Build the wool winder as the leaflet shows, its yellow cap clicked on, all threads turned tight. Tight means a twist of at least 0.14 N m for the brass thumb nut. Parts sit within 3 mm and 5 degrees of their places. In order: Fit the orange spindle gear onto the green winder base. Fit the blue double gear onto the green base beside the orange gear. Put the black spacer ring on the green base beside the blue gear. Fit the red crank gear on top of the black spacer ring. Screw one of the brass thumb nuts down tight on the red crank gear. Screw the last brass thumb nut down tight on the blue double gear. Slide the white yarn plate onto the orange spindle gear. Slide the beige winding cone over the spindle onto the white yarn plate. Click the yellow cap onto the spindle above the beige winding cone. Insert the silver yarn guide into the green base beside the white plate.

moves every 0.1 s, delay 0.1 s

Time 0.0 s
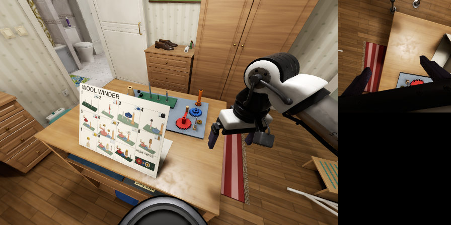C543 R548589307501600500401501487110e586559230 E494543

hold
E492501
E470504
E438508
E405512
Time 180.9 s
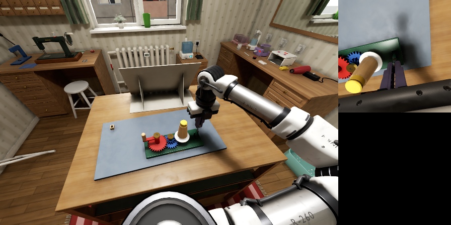C544 R533612341500600501597500526004e589566270 E500544

R500504500
R500505500
R500505500
R500504500
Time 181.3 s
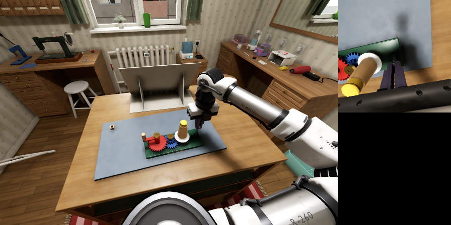C544 R533614341500600501597500526004e589567270 E500544

hold
R500500500
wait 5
R500500500500500500514
hold
hold
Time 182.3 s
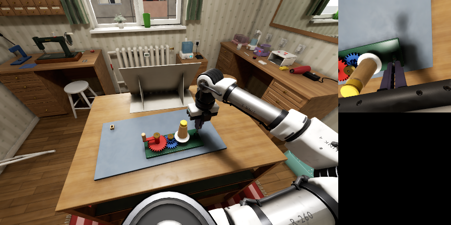C544 R533614341500600501597500526004e589567270 E500544

hold
hold
hold
R500495500
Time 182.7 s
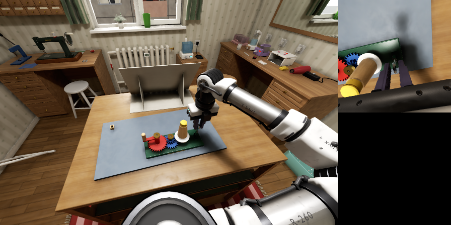C544 R533614341500600501597500526018e589567270 E500544

R500482500
R500469497500500500522
R500457488
R500453478
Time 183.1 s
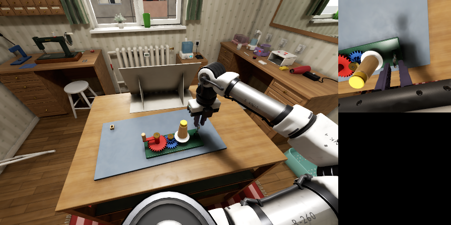C544 R533605340500600501597500526019e588561268 E500544

R500459471e496469471
R500472471e496472469
R500489478
R500500487
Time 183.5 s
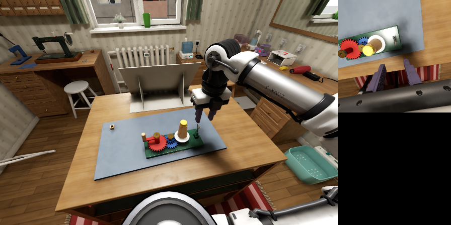C544 R533590329501600501597499526040e587551257 E500544

R500503495
hold
hold
R500500500
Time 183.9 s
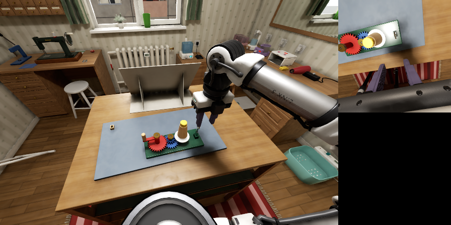C544 R533591326500600501597499526040e588552256 E500544

hold
hold
hold
hold
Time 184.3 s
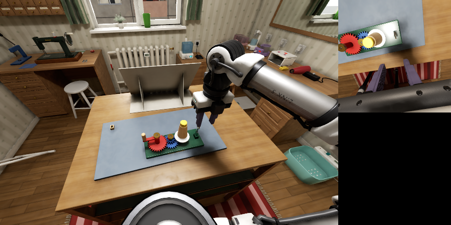C544 R533590326500600500597500526040e588552256 E500544

hold
hold
hold
hold
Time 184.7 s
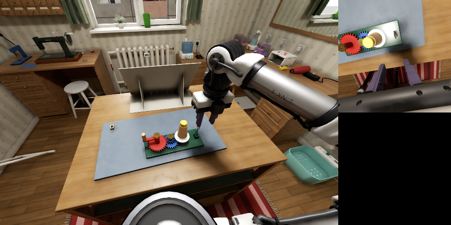C544 R533591326500600500597500526040e588552256 E500544

done
